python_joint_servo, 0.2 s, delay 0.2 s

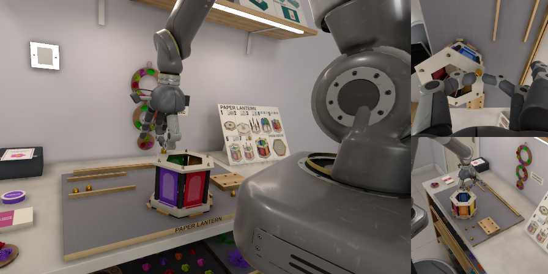R joints 9 20 0 117 -13 47 0, 531 -78 165, 4 -2 -100, 93 -36 4, 11, tips 0 -19 158, 30 112 166, 0 15 160, -30 113 166. Torso joints 767. Base. Camera 38 386 351, 58 -78 -21, -78 -61 10
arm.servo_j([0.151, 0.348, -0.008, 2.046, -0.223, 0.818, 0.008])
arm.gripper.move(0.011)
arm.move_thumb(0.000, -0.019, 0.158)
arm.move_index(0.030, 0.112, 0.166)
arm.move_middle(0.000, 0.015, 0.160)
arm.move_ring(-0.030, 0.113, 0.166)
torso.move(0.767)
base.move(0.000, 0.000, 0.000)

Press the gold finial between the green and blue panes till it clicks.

arm.servo_j([0.151, 0.343, -0.008, 2.040, -0.227, 0.833, 0.003])
arm.gripper.move(0.000)
arm.move_thumb(0.000, -0.012, 0.158)
arm.move_index(0.030, 0.125, 0.157)
arm.move_middle(0.000, 0.008, 0.160)
arm.move_ring(-0.030, 0.125, 0.157)
